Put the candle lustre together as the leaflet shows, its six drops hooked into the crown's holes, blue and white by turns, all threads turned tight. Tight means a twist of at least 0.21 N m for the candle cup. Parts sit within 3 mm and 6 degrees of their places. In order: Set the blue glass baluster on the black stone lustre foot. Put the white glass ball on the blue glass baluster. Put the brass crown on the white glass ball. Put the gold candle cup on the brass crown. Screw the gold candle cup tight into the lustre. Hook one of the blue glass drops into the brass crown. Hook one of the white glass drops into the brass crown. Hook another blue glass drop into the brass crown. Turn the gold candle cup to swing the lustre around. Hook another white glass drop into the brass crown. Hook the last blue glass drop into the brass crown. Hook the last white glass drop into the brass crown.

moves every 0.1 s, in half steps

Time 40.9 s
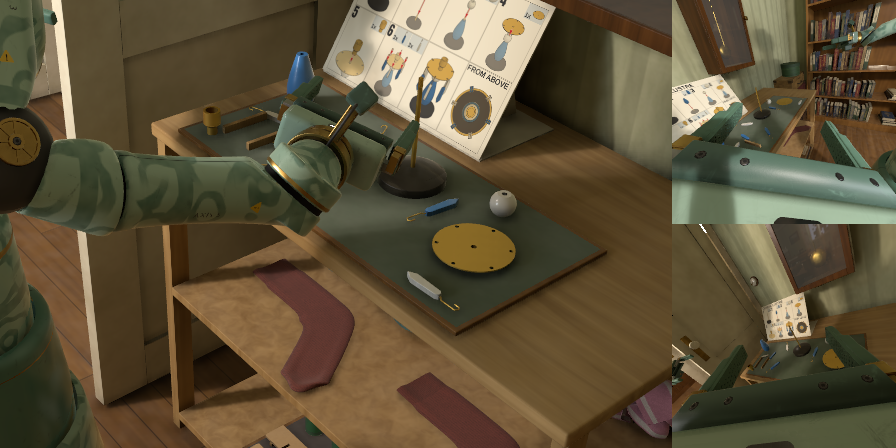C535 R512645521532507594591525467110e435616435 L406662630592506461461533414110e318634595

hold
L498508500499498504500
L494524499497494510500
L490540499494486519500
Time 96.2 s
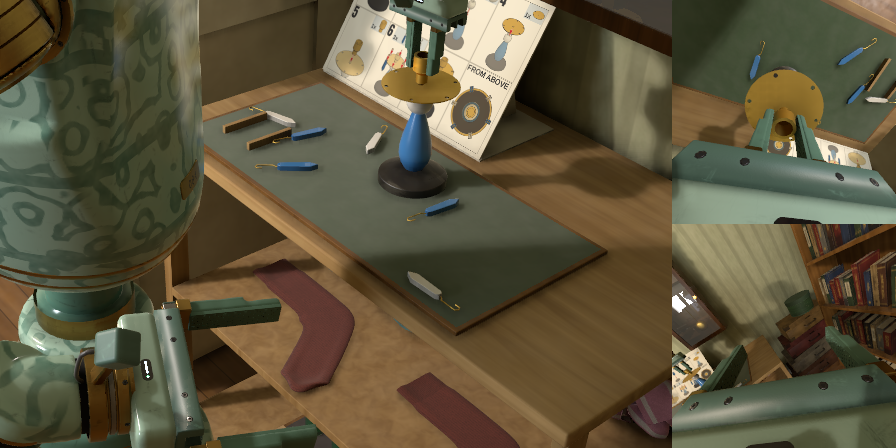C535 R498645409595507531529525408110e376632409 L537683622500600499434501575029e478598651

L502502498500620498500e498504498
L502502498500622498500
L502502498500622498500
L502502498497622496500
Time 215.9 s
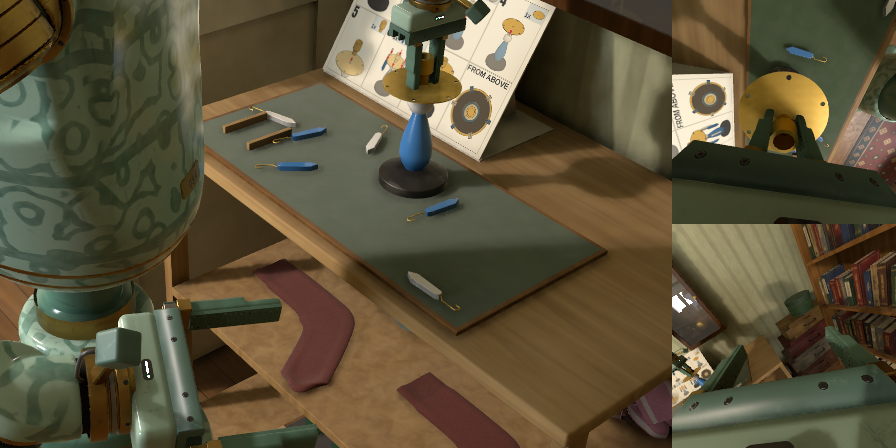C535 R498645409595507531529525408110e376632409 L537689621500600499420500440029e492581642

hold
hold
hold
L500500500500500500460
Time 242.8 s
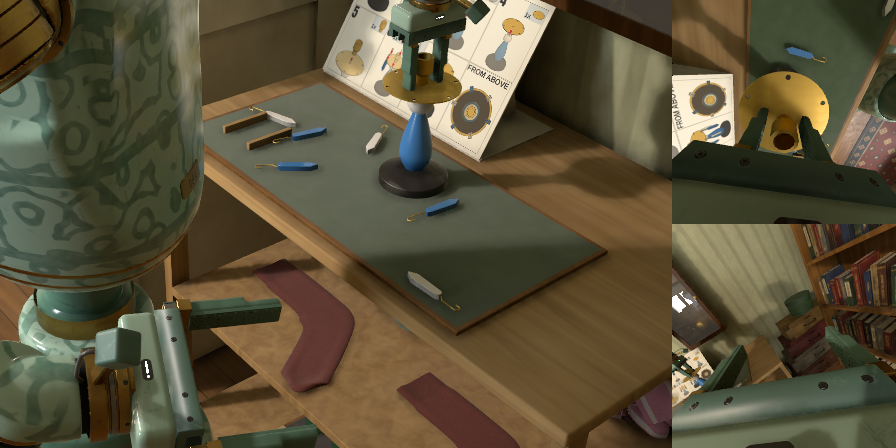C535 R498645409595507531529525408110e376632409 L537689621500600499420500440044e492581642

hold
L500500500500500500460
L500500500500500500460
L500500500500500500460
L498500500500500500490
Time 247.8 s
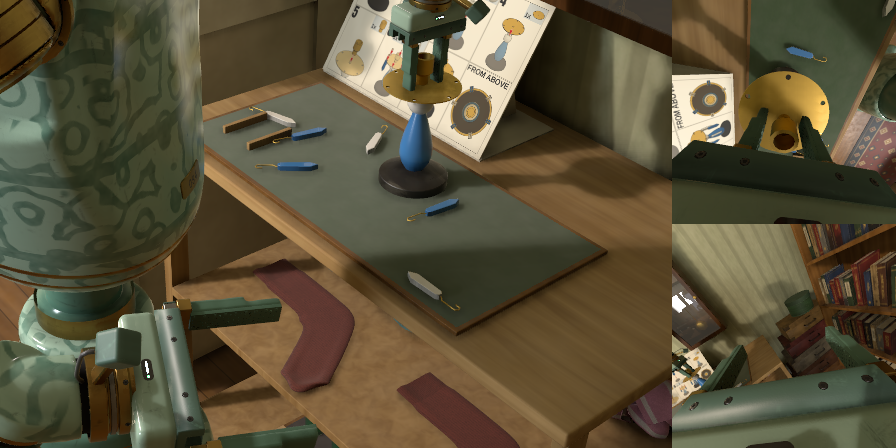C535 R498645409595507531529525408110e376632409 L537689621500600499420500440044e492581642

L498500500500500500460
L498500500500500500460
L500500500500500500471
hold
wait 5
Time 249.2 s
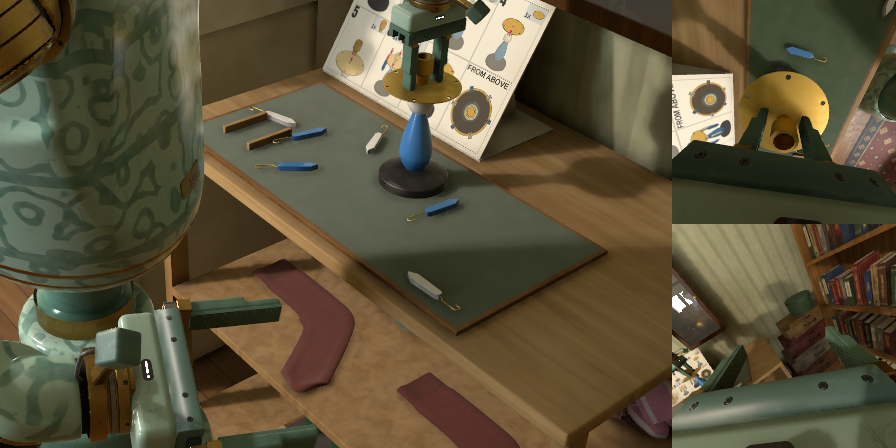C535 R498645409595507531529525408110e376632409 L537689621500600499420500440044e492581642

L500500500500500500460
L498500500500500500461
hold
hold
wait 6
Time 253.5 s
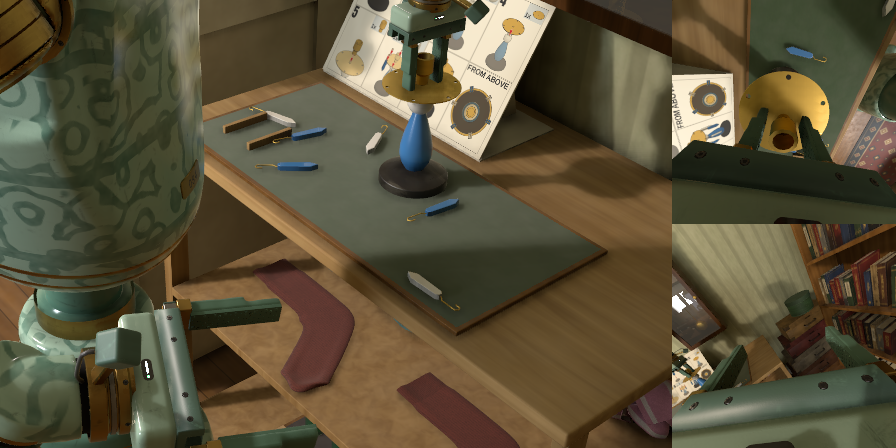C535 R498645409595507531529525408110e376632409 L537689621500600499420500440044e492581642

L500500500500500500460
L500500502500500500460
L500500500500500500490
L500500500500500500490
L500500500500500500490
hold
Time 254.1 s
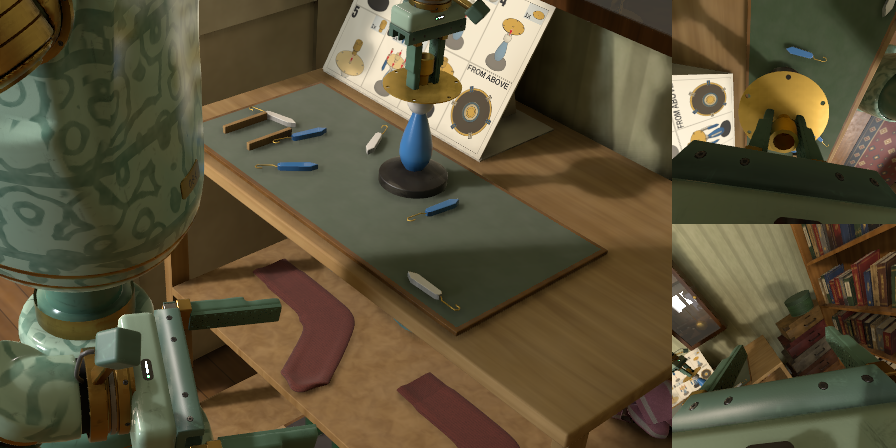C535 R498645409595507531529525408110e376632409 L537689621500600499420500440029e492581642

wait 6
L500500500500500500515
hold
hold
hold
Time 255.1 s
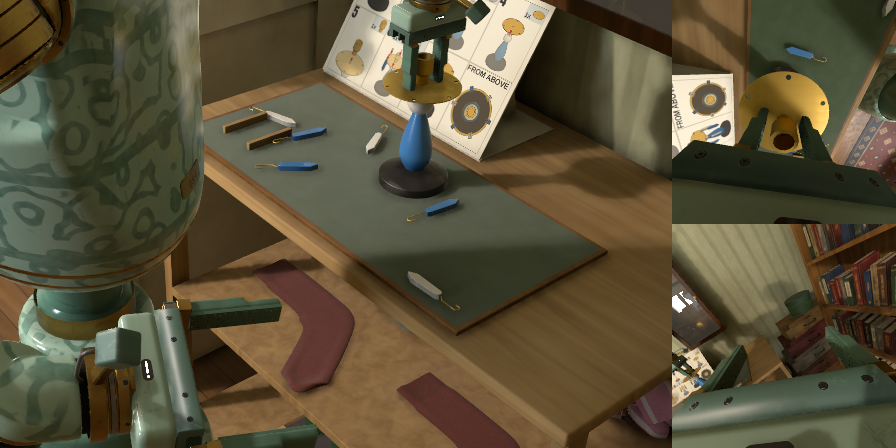C535 R498645409595507531529525408110e376632409 L537689621500600499420500440044e492581642

L498500500500500500460
L498500500500500500460
L500500500500500500461
hold
hold
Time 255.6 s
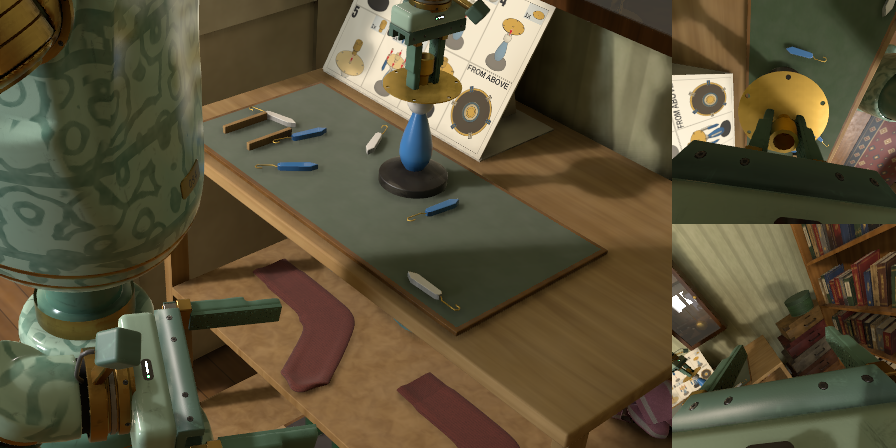C535 R498645409595507531529525408110e376632409 L537689621500600499420500440029e492581642

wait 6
L500500500500500500515
hold
hold
hold
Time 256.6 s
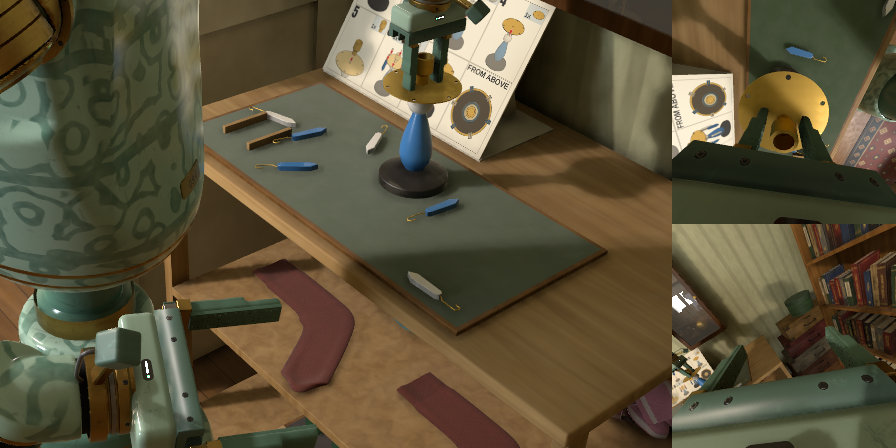C535 R498645409595507531529525408110e376632409 L537689621500600499420500440044e492581642

L500500500500500500460
L500500500500500500460
L498500500500500500471
hold
hold
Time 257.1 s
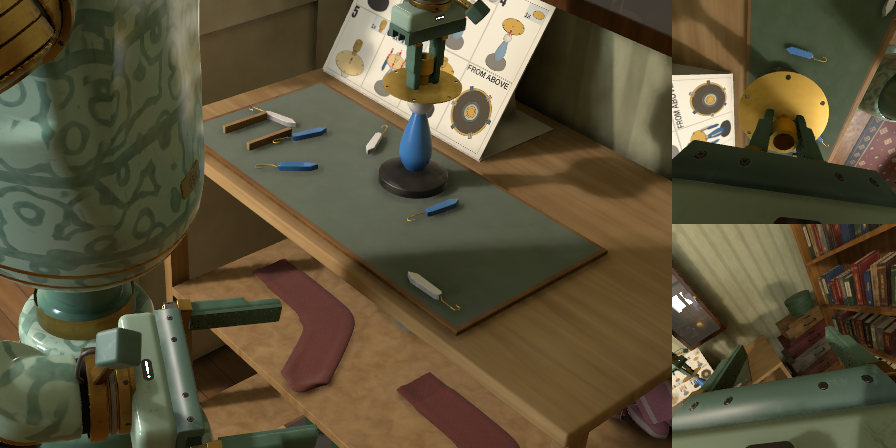C535 R498645409595507531529525408110e376632409 L537689621500600499420500440029e492581642

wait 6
L500500500500500500515
hold
hold
hold
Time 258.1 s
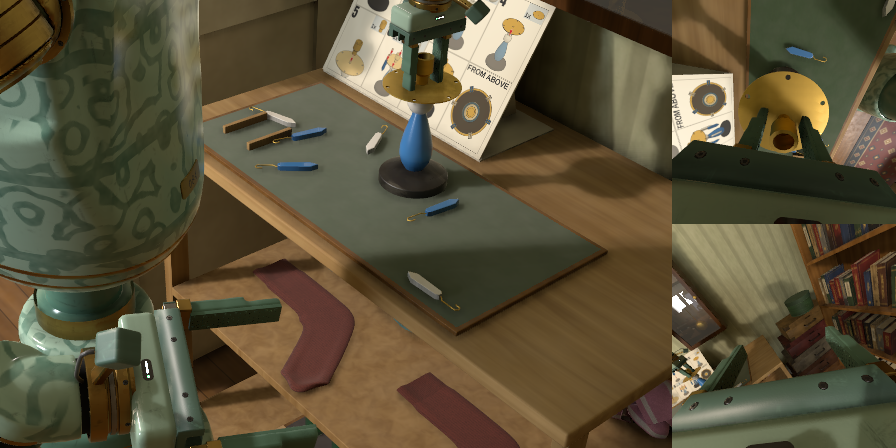C535 R498645409595507531529525408110e376632409 L537689621500600499420500440044e492581642

L500500500500500500460
L500500500500500500460
L500500500500500500460
L498500500500500500490
L498500500500500500490
L498500500498500500490
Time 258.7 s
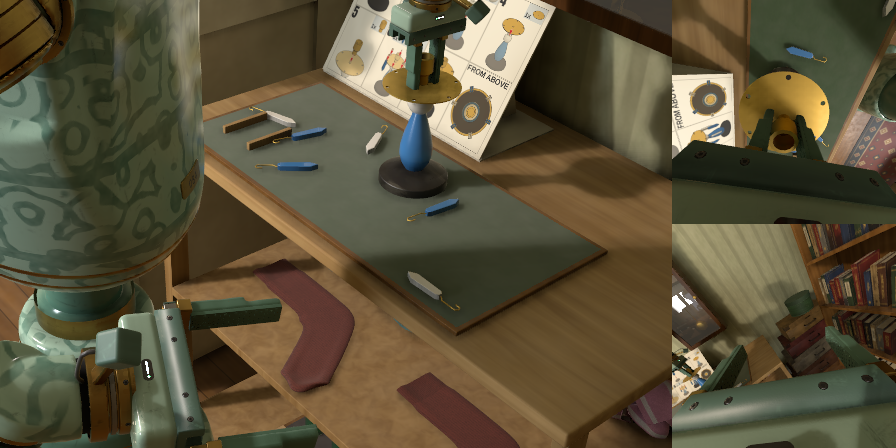C535 R498645409595507531529525408110e376632409 L537689621500600499420500440029e492581642

hold
hold
L500500500500500500500
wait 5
L498500500500500500515
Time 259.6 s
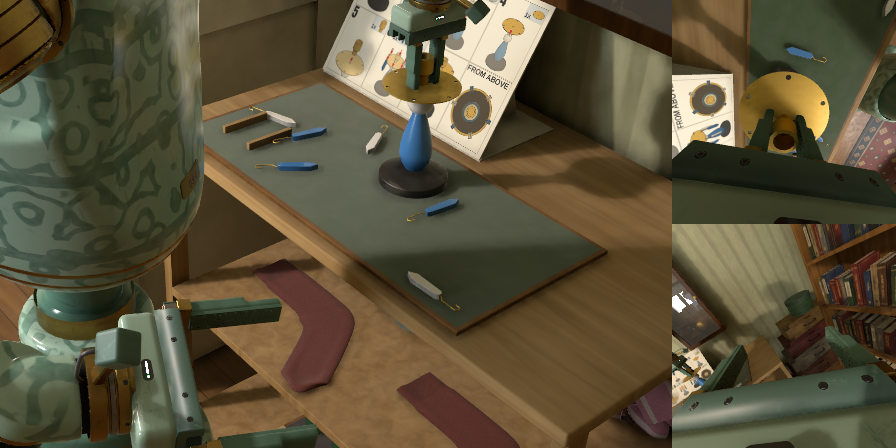C535 R498645409595507531529525408110e376632409 L537689621500600499420500440029e492581642

hold
hold
hold
L500500502500500500460
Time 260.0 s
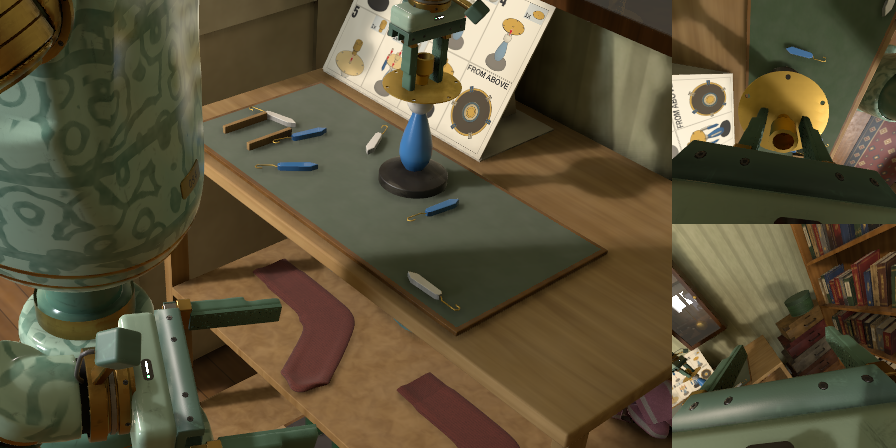C535 R498645409595507531529525408110e376632409 L537689621500600499420500440043e492581642

L500500502500500500460
L500500500500500500471
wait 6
L500500500500500500515
hold
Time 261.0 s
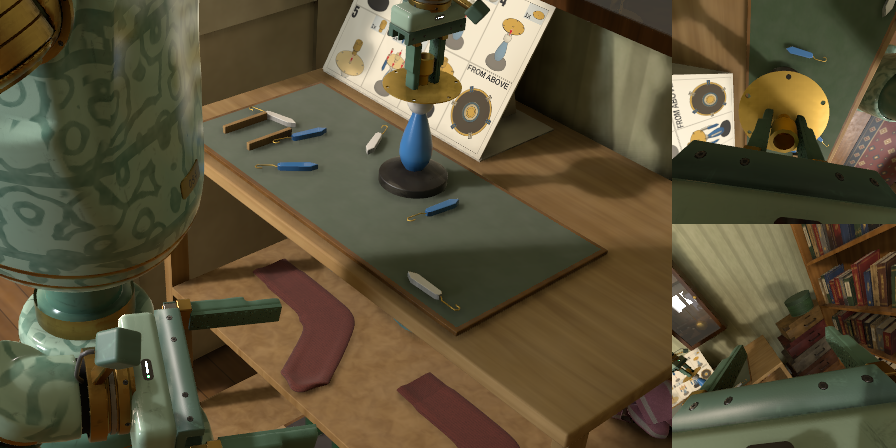C535 R498645409595507531529525408110e376632409 L537689621500600499420500440043e492581642

hold
hold
L500500500500500500460
L500500500500500500460
L500500500500500500461
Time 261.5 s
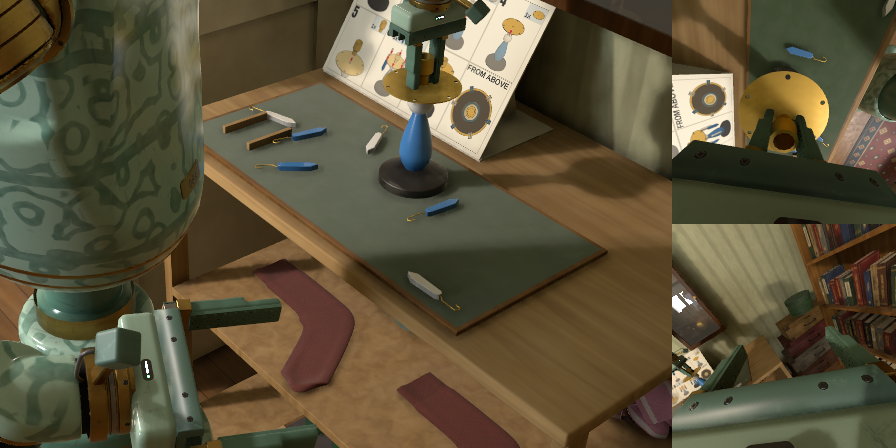C535 R498645409595507531529525408110e376632409 L537689621500600499420500440029e492581642

hold
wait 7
L500500500500500500515
hold
hold
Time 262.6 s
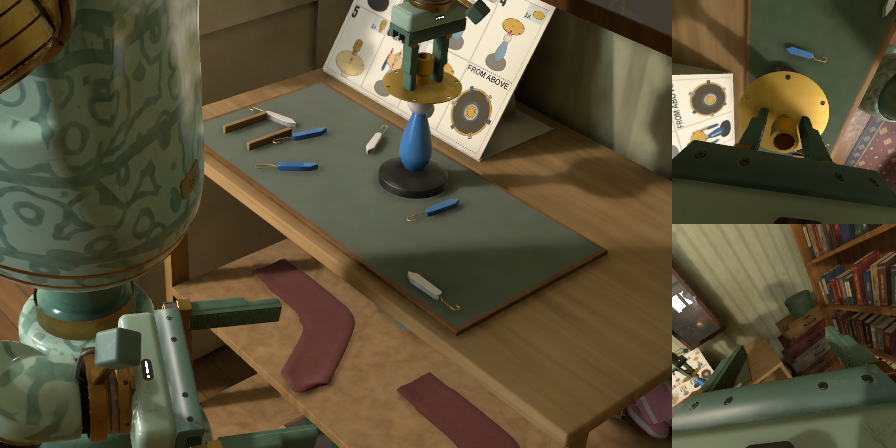C535 R498645409595507531529525408110e376632409 L537689621500600499420500440044e492581642

hold
L500500500500500500460
L500500500500500500460
L498500500500500500470
hold
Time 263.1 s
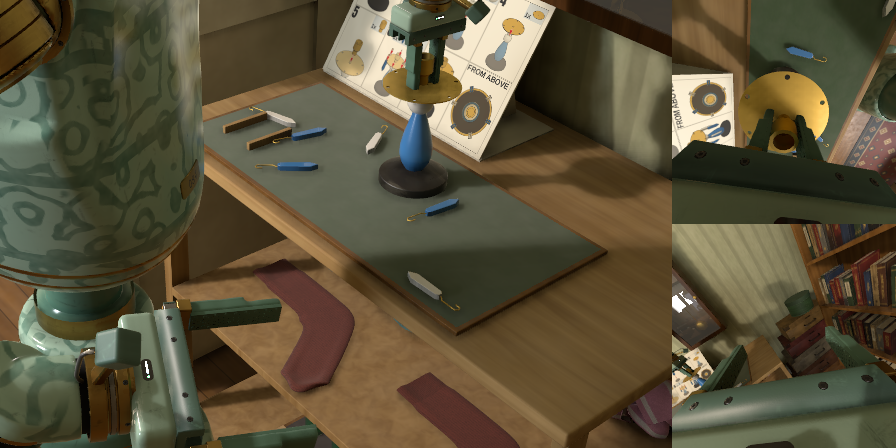C535 R498645409595507531529525408110e376632409 L537689621500600499420500440029e492581642

hold
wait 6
L500500500500500500515
hold
hold
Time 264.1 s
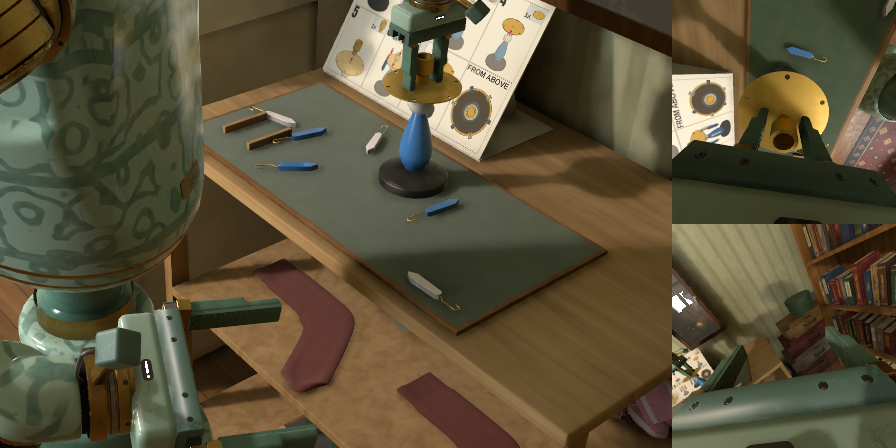C535 R498645409595507531529525408110e376632409 L537689621500600499420500440044e492581642

hold
L500500500500500500460
L500500500500500500460
L500500500500500500471
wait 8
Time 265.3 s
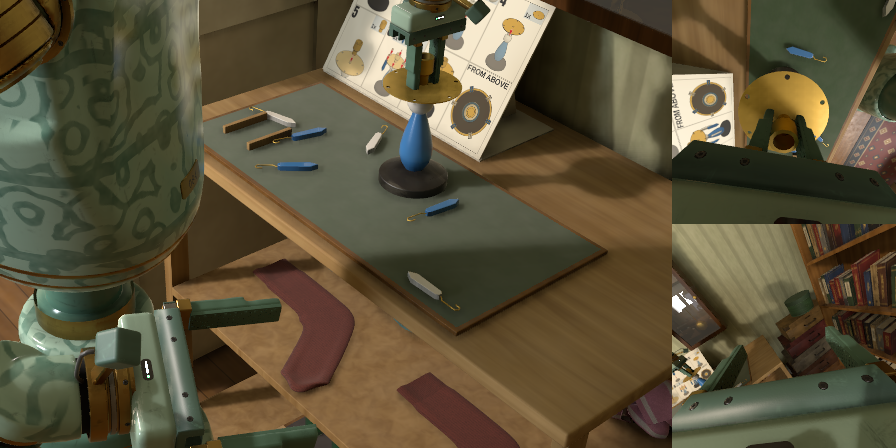C535 R498645409595507531529525408110e376632409 L537689621500600499420500440029e492581642

L500500500500500500515
hold
hold
hold
L498500500500500500460
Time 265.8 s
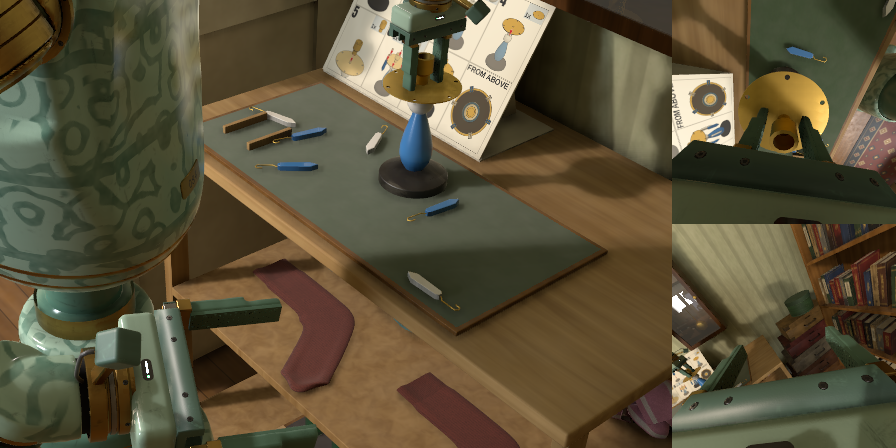C535 R498645409595507531529525408110e376632409 L537689621500600499420500440044e492581642

L498500500500500500460
L500500500498500500460
L500500500498500500490
L500500500500500500490
L500500500500500500490
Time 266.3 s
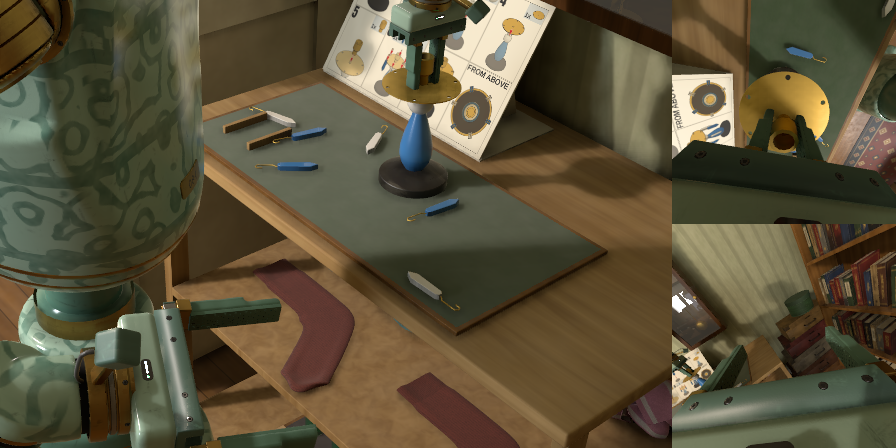C535 R498645409595507531529525408110e376632409 L537689621500600499420500440029e492581642

hold
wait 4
L500500500500500500515
hold
hold
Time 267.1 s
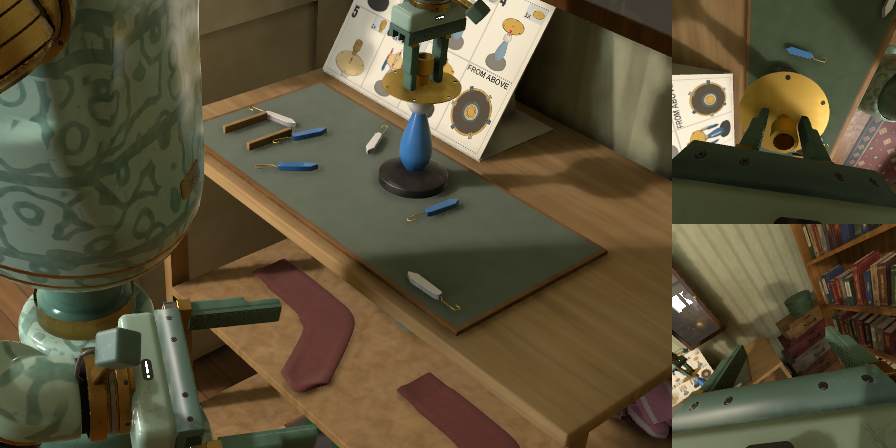C535 R498645409595507531529525408110e376632409 L537689621500600499420499440044e492581642

hold
L498500500500500500460
L498500500500500500460
L500500500500500500460
L500500500500500500490
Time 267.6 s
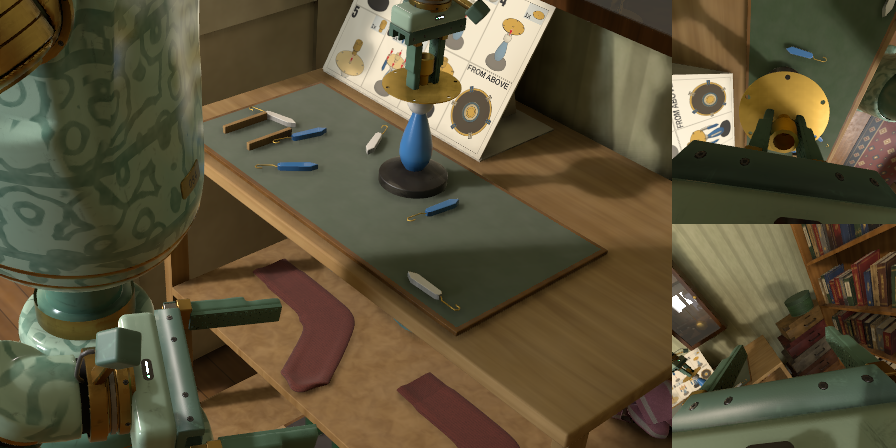C535 R498645409595507531529525408110e376632409 L537689621500600499420500440029e492581642

L500500500500500500490
L500500500500500500490
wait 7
L500500500500500500515
hold
hold
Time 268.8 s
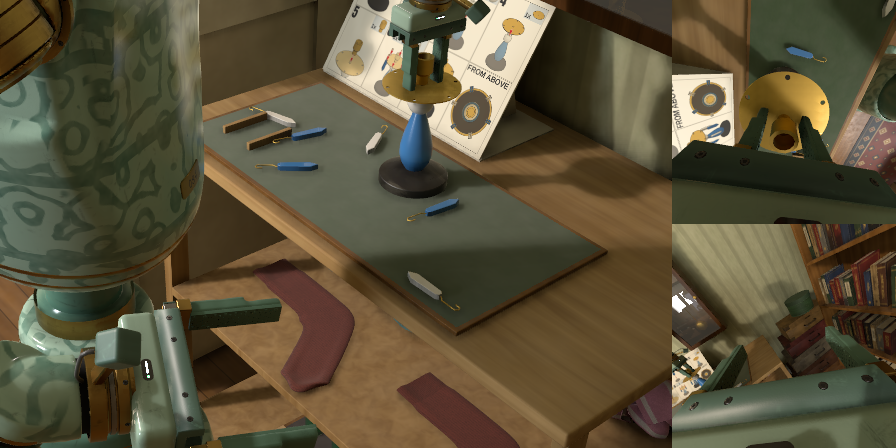C535 R498645409595507531529525408110e376632409 L537689621500600499420499440044e492581642

hold
L498500500500500500460
L500500500500500500460
L500500500500500500471
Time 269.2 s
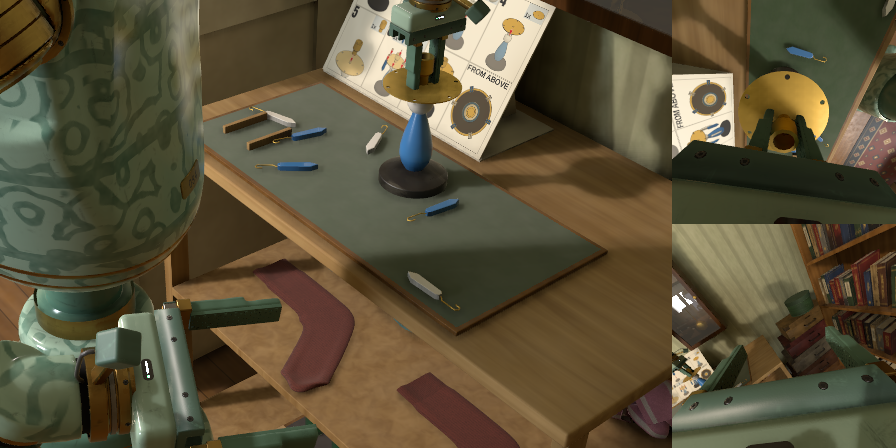C535 R498645409595507531529525408110e376632409 L537689621500600499420500440029e492581642

hold
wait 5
L500500500500500500515
hold
hold
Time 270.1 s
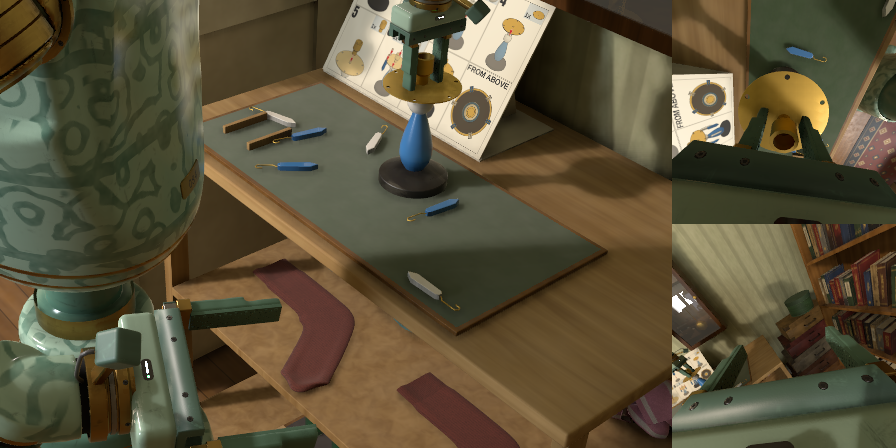C535 R498645409595507531529525408110e376632409 L537689621500600499420500440044e492581642

hold
L500500500500500500460
L498500500500500500460
L498500500500500500461
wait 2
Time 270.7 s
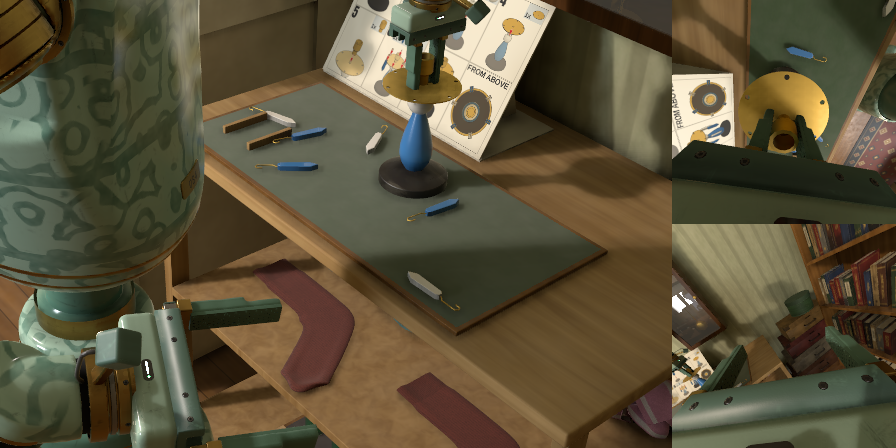C535 R498645409595507531529525408110e376632409 L537689621500600499420500440029e492581642

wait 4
L500500500500500500515
hold
hold
hold
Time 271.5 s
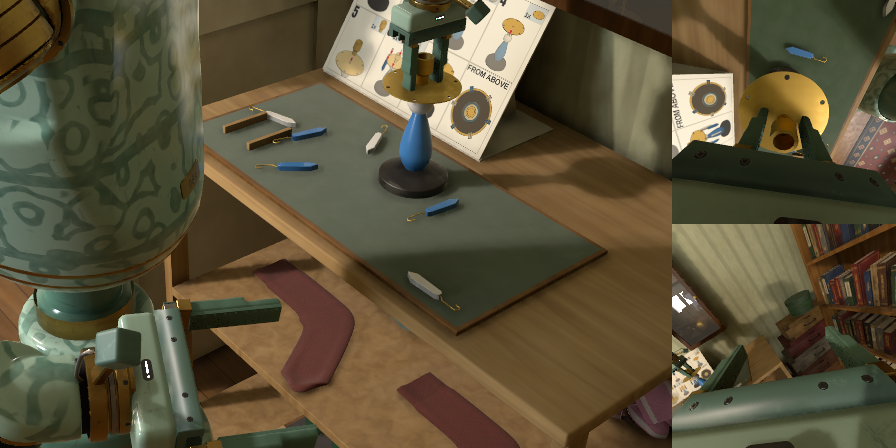C535 R498645409595507531529525408110e376632409 L537689621500600499420500440044e492581642

L500500500500500500460
L500500500500500500460
L498500500500500500467
hold
hold
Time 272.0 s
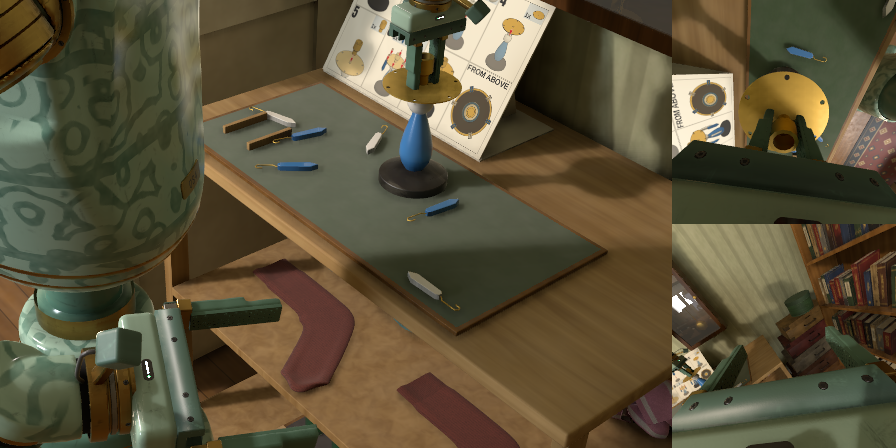C535 R498645409595507531529525408110e376632409 L537689621500600499420500440029e492581642

hold
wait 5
L500500500498500500515
hold
L500500502
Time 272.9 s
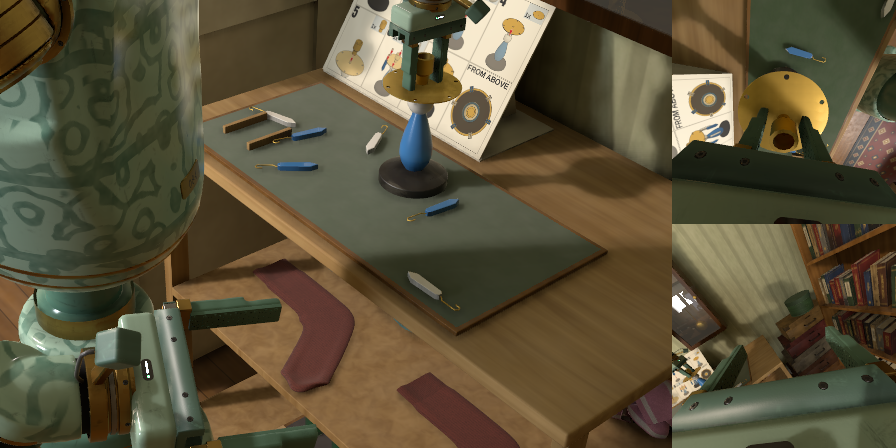C535 R498645409595507531529525408110e376632409 L537689621500600499420499440044e492581642

hold
hold
L500500500502500500460
L500500500500500500460
L500500500500500500460
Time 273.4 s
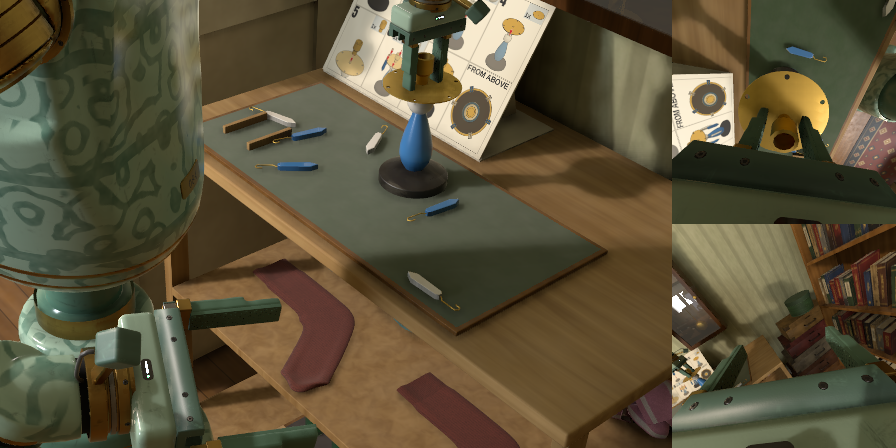C535 R498645409595507531529525408110e376632409 L537689622500600499420499440044e492581642

hold
hold
hold
L500500500500502500471
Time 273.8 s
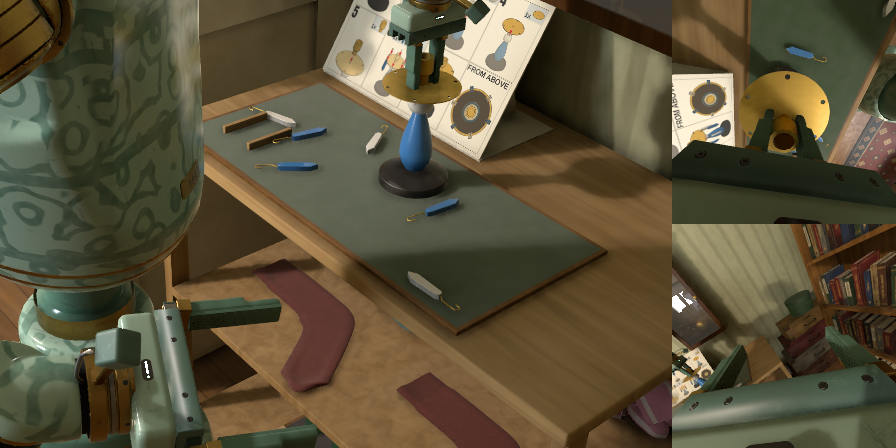C535 R498645409595507531529525408110e376632409 L537689621500600499420500440029e492581642

L500500500
hold
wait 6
L500500500500500500515
hold
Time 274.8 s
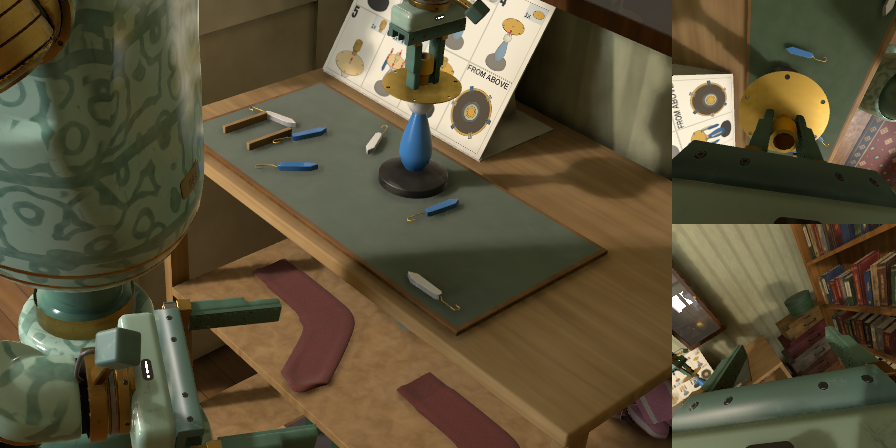C535 R498645409595507531529525408110e376632409 L537689621500600499420500440029e492581642

hold
hold
L498500500500500500460
L498500500500500500460
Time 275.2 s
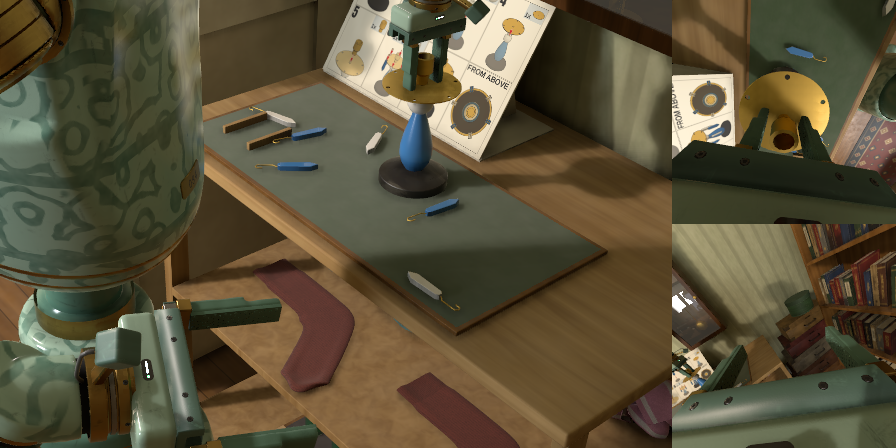C535 R498645409595507531529525408110e376632409 L537689621500600499420500440030e492581642

L500500500500500500460
L500500500500500500490
L500500500500500500490
L500500500500500500490
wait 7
L500500500500500500515
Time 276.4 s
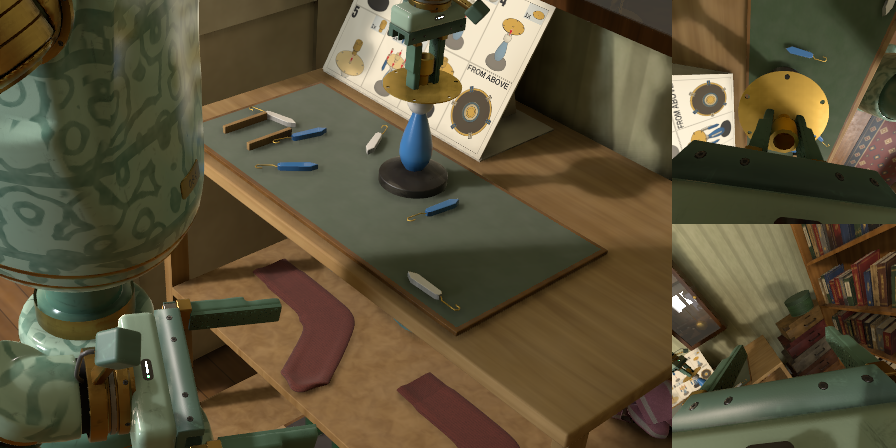C535 R498645409595507531529525408110e376632409 L537689621500600499420500440029e492581642

hold
hold
hold
L500500500500500500460
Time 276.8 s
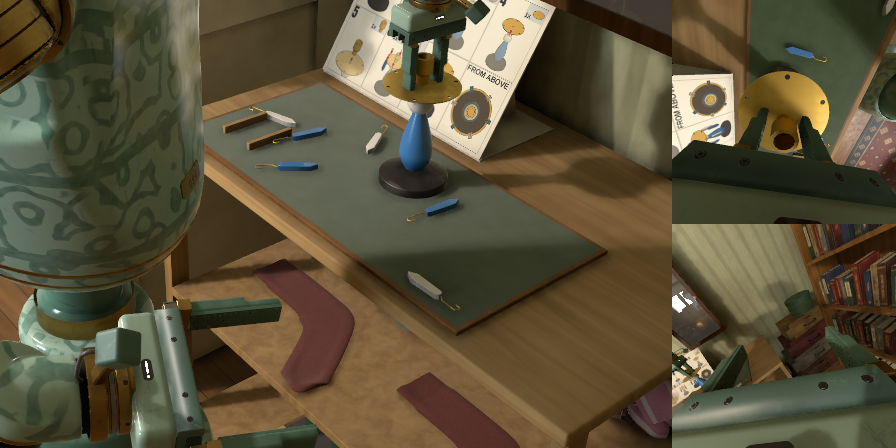C535 R498645409595507531529525408110e376632409 L537689621500600499420500440044e492581642

L500500500500500500460
L500500500500500500461
Le495506505
hold
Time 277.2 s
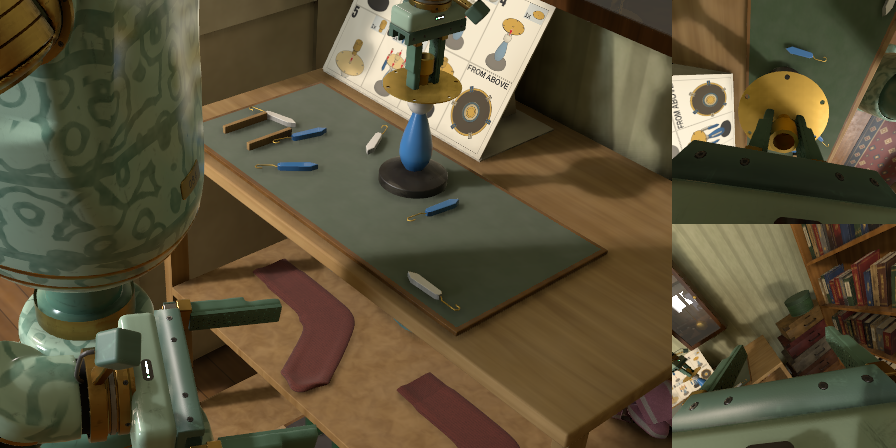C535 R498645409595507531529525408110e376632409 L537689621500600499420500440029e492581642

hold
hold
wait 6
L500500500500500500515
hold
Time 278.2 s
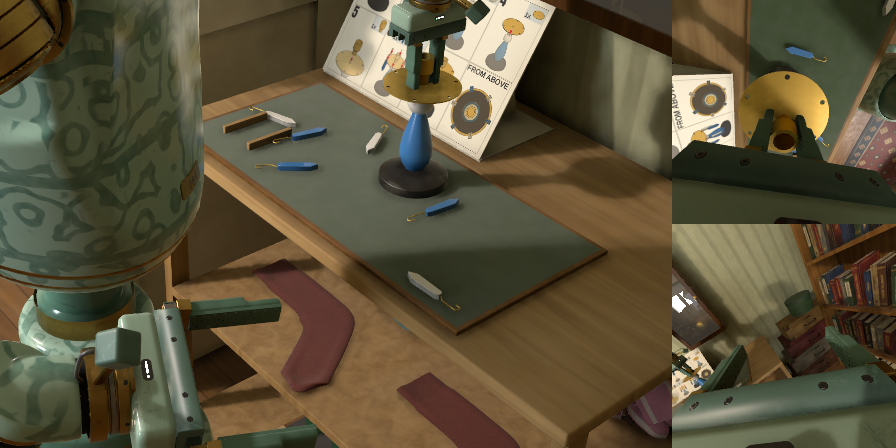C535 R498645409595507531529525408110e376632409 L537689621500600499420500440042e491582642

hold
hold
L498500500500500500460
L498500500500500500460
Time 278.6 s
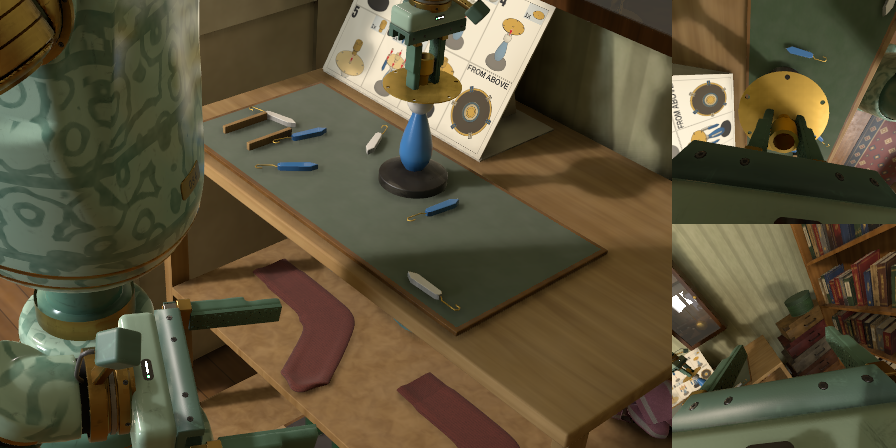C535 R498645409595507531529525408110e376632409 L537689621500600499420500440029e491582642

L500500500498500500470
hold
hold
L500500500500500500500
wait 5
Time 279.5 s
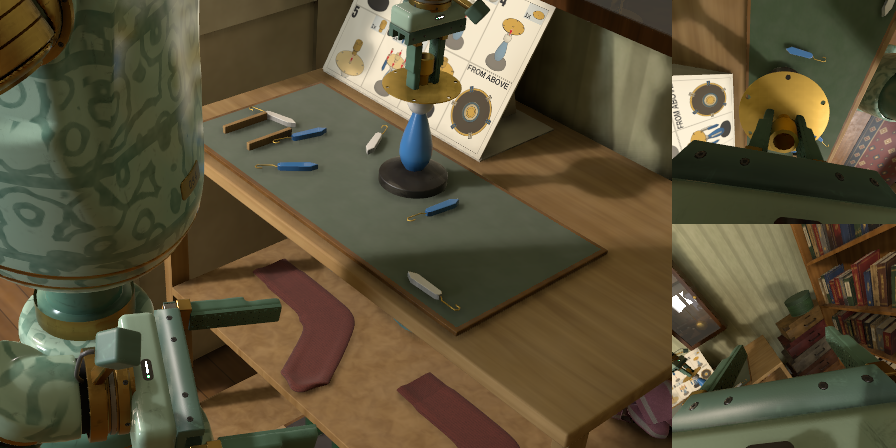C535 R498645409595507531529525408110e376632409 L537689621500600499420500440029e491582642

L500500500500500500515
hold
hold
hold
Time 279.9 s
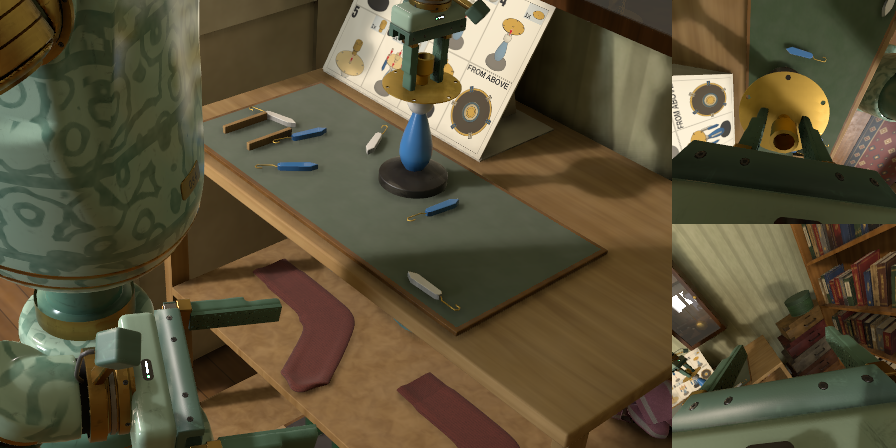C535 R498645409595507531529525408110e376632409 L537689621500600499420500440044e491582642

L498500500500500500460
L498500500500500500460
L500500500500500500471
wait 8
L500500500500500500515
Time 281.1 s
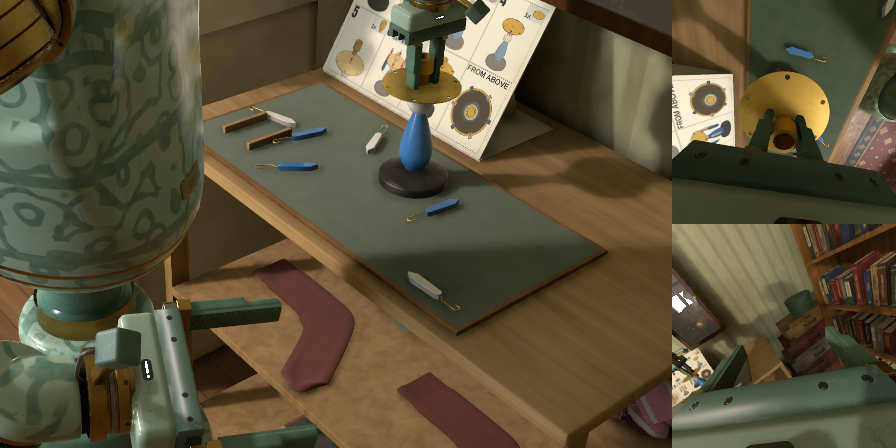C535 R498645409595507531529525408110e376632409 L537689621500600499420500440029e491582642

hold
hold
hold
L498500500500500500460
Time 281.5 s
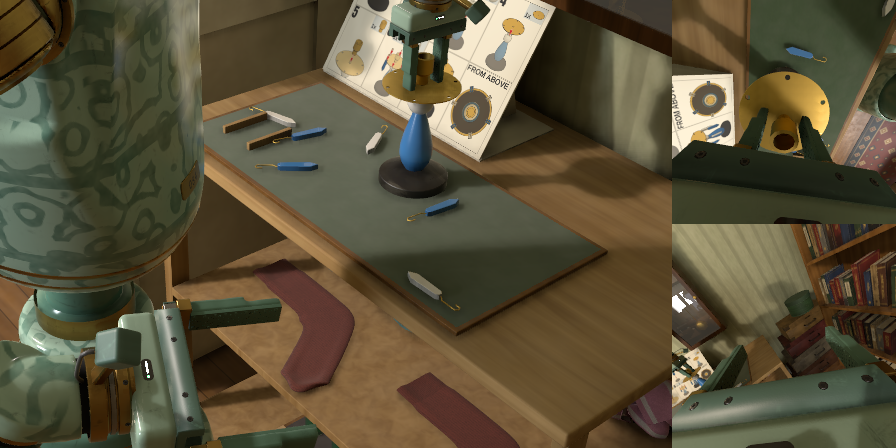C535 R498645409595507531529525408110e376632409 L537689621500600499420500440044e491582642

L498500500500500500460
L500500500500500500461
L500500500
hold
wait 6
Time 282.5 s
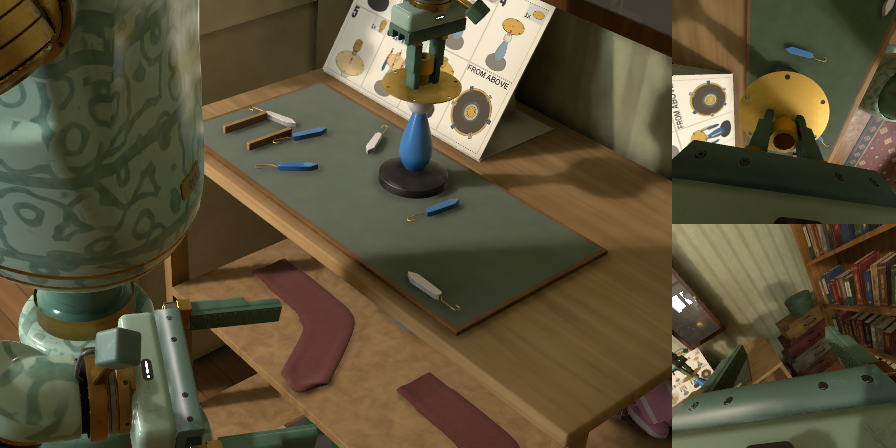C535 R498645409595507531529525408110e376632409 L537689621500600499420500440029e491582642

L500500500500500500515
hold
hold
hold
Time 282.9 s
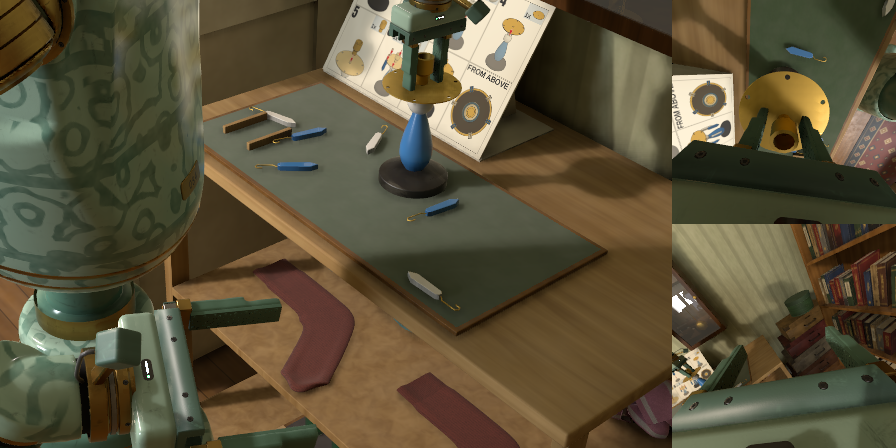C535 R498645409595507531529525408110e376632409 L537689621500600499420500440044e491582642

L500500500500500500460
L500500500500500500460
L498500500500500500471
hold
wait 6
